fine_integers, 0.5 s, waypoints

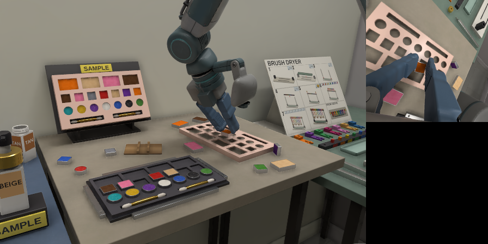R 415 -359 51, -28 -44 -85, -96 13 25, 21. Base. Camera 132 315 291, 51 -80 -31, -84 -55 2
41512,-35911,5074,17727,-19045,1886,2102,0,0,0

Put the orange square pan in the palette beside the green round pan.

40485,-23436,4885,15640,-20720,1013,1632,-3,-4,1
